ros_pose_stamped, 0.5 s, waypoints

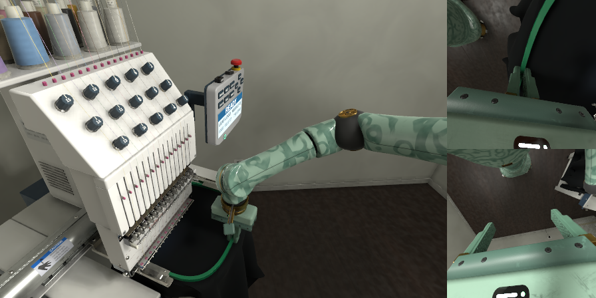R 280 43 1543, 0 0 -100, 0 100 0, 110. L 274 615 990, -1 -1 -100, 47 88 -1, 8. Camera -178 690 1591, 83 -8 -55, -9 -100 2
right_pose: {position: {x: 0.2795, y: 0.0429, z: 1.5426}, orientation: {x: -0.001, y: -1.000, z: -0.001, w: 0.001}}
right_gripper: {position: 0.1100}
left_pose: {position: {x: 0.2740, y: 0.6151, z: 0.9901}, orientation: {x: -0.243, y: -0.970, z: 0.007, w: 0.003}}
left_gripper: {position: 0.0076}

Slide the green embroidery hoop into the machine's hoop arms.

right_pose: {position: {x: 0.2814, y: 0.0461, z: 1.5421}, orientation: {x: -0.001, y: -1.000, z: 0.000, w: 0.001}}
left_pose: {position: {x: 0.2737, y: 0.6137, z: 0.9916}, orientation: {x: -0.244, y: -0.970, z: 0.000, w: 0.000}}
left_gripper: {position: 0.0010}
